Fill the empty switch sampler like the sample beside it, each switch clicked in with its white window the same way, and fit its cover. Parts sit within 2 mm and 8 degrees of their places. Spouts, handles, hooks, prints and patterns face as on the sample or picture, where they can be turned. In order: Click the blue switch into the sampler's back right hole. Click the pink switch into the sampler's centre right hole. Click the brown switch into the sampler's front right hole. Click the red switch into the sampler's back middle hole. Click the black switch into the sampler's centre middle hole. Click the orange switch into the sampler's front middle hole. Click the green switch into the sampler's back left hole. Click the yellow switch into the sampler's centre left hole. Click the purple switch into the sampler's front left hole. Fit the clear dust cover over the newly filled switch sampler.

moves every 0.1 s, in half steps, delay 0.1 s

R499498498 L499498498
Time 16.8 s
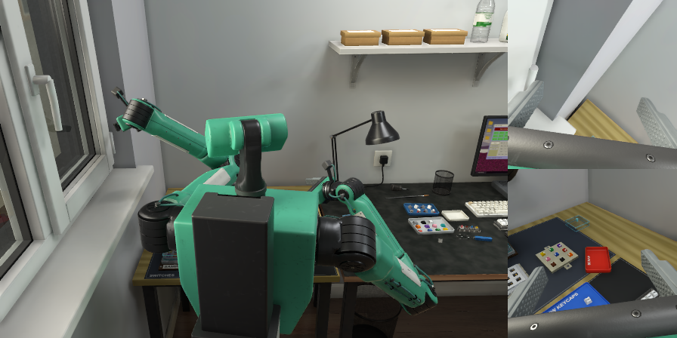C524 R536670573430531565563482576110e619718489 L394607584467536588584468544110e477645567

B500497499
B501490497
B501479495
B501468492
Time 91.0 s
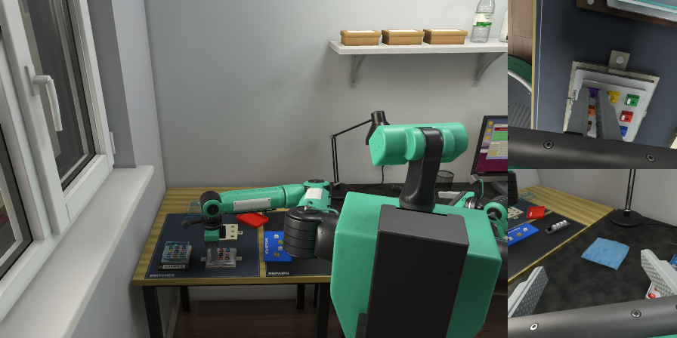C524 R645670546442531575574482565110e714718449 L461723545500600500497500600009e552670562

L498478500500502500500
L498470506502506502500
L495466516504510504525
L488462541505516508500
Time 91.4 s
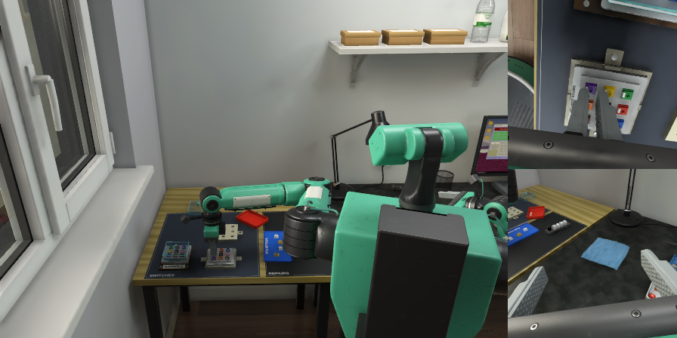C524 R645670546442531575574482565110e714718449 L461718547498600501501499600016e552668563

L482460569507524513500
L478462590509530515500
L475468600509532517500
L473474606511532517500
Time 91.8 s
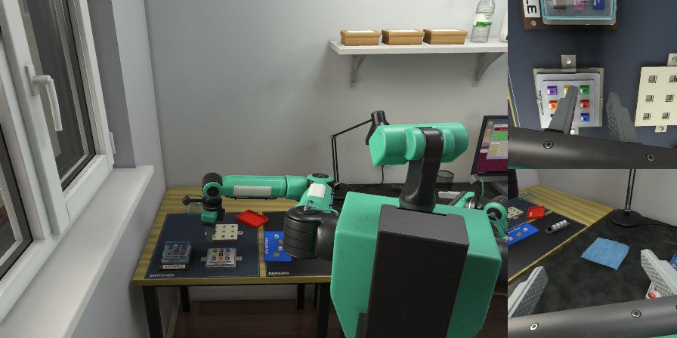C524 R645670546442531575574482565110e714718449 L457711562490599507519495598034e554665563

L473480606511532517500
L473486606511532517500
L473490606511532517500
L473492608511532517500
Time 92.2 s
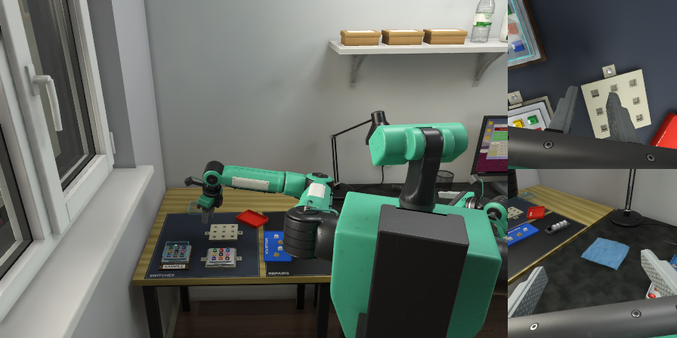C524 R645670546441531575574482565110e714718449 L450707589480596518545493589034e551665563

L473494608511532517500
L473498608511532517500
L473502606513532517500
L473508606513532517500
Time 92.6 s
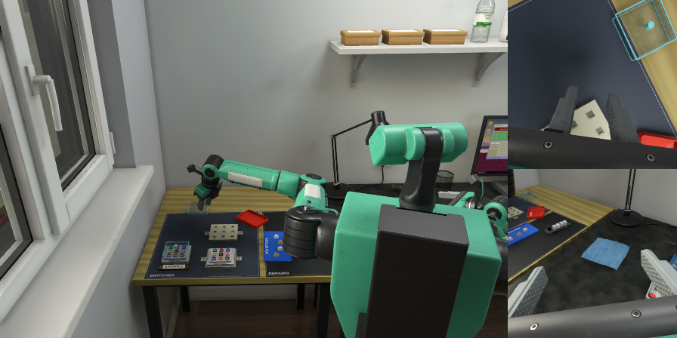C524 R645670546442531575574482565110e714718449 L444706612474592530566494575034e545667564

L471514604511532517500
L472520596511530517500
L473526584511526515500
L479526558509520511500
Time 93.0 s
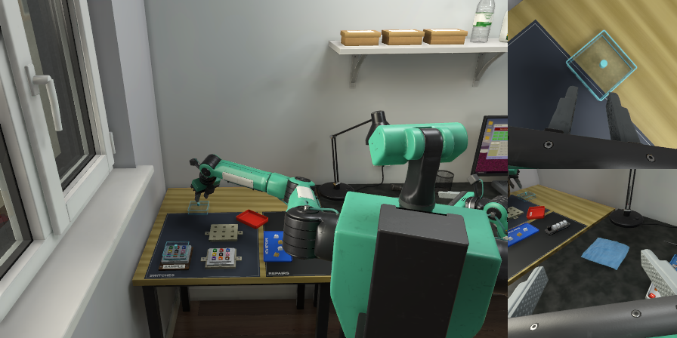C524 R645670546442531575574482565110e714718449 L438711633471586542581499558034e534670564

L485522533505514506500
L493512513504508504500
hold
hold
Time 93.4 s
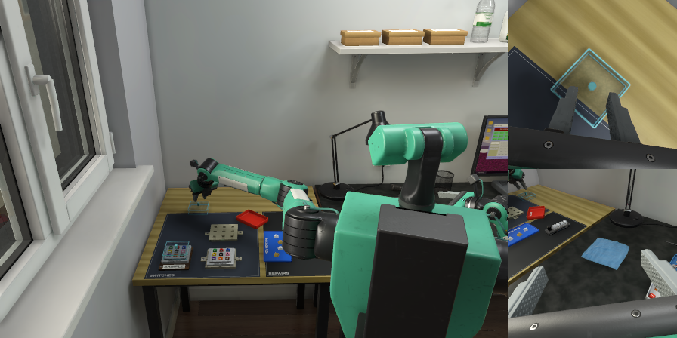C524 R645670546442531575574482565110e714718449 L436714638472584546585500552034e531672564

hold
L493514507
L489530517
L486538521
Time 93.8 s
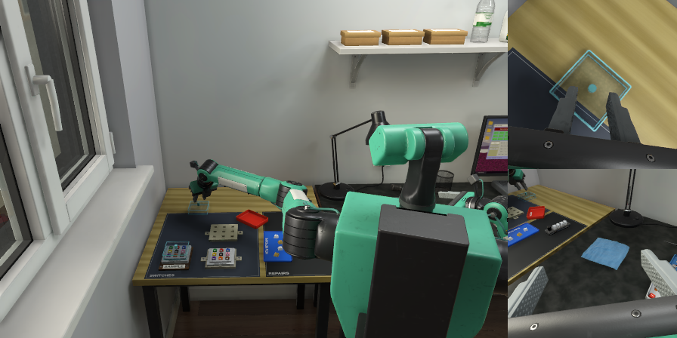C524 R645670546441531575574482565110e714718449 L435716640471584546585500553034e530673564

L488534519
L493518509
hold
L500496498
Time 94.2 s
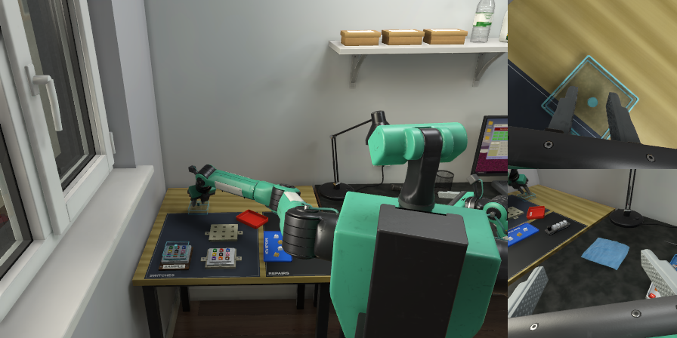C524 R645670546442531575574482565110e714718449 L433723643471584546585500553034e524675563

L500496496500500500496
hold
L500496498500500500496
hold
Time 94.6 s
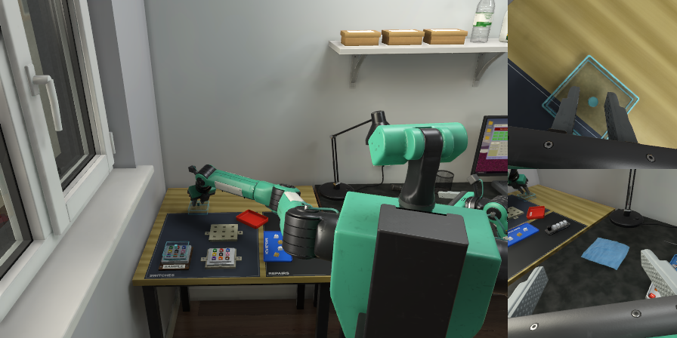C524 R645670546442531575574482565110e714718449 L433723643471584546585500553026e524675563

L502496498502500500496
hold
L500498498500500500496
L500498498
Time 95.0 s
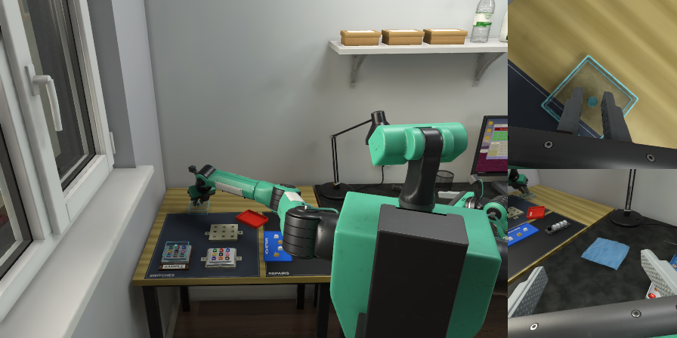C524 R645670546442531575574482565110e714718449 L433722643471584546585500553018e524675563

L500498498500500500496
hold
L500496498500500500496
hold
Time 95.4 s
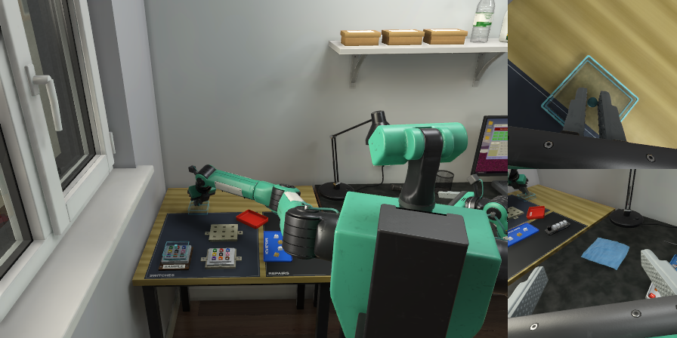C524 R645670546442531575574482565110e714718449 L433723643472584546585500553011e524675563

L500496496500500500497
hold
L502496498
hold
hold
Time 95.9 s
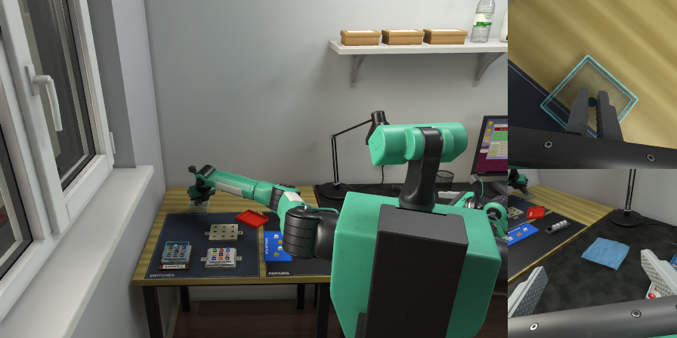C524 R645670546442531575574482565110e714718449 L433723643472584546585500553010e524675563

hold
L502480494
L505462484
L513446461
L521438438e558496501
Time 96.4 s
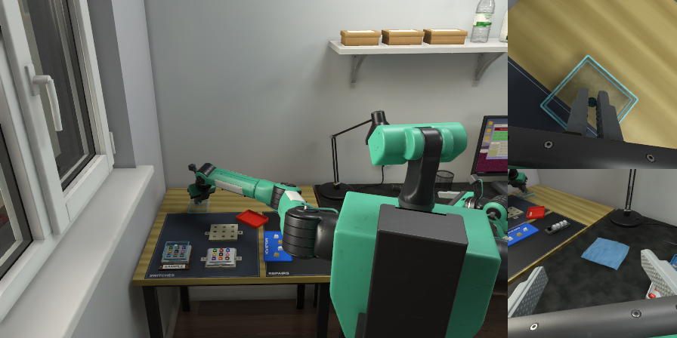C524 R645670546442531575574482565110e714718449 L434719642472584546585500553010e526674564

L529442414500498500500e572498498
L534454401e575500494
L537462393
L537470391498498500500
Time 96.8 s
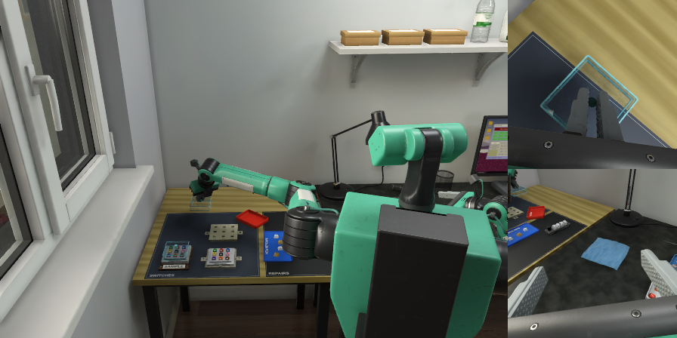C524 R645670546442531575574482565110e714718449 L440708625471584546585500553010e540672564

L537478389
L539484389498498500500
L540488387
L538492387
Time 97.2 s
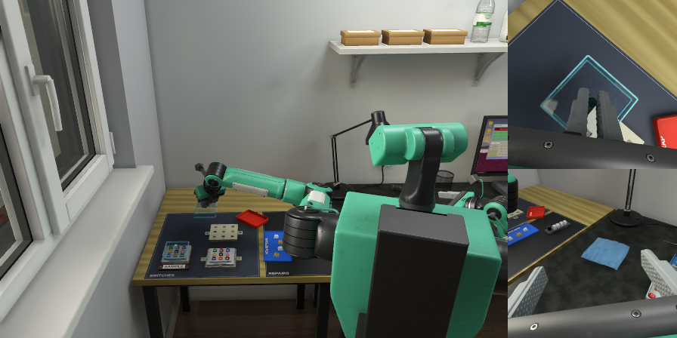C524 R645670546442531575574482565110e714718449 L448703602471584546584500554010e554674561

L538496387498498500500
L538500387
L538508387
L537514389498498498500
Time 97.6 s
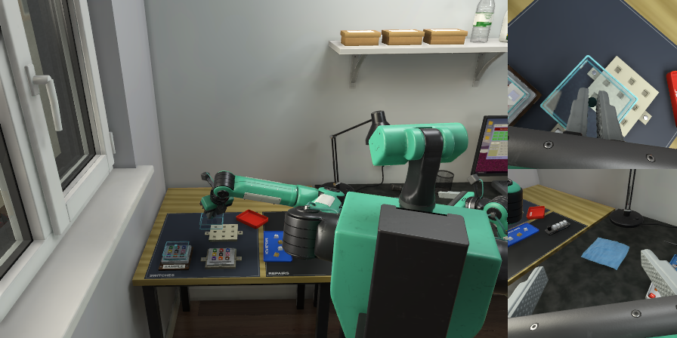C524 R645670546441531575574482565110e714718449 L458702575470584545584500555010e564678556

L535522397
L532530408e522524482
L520534435
L511534465
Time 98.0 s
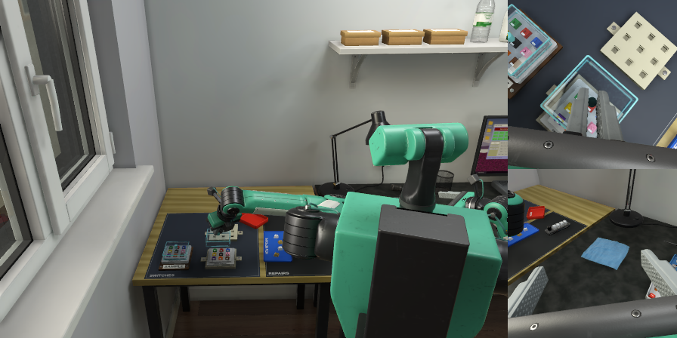C524 R645670546441531575574482565110e714718449 L464706557470584545583500556010e568681553

L503534486
L501532494
L500520498
L500506498
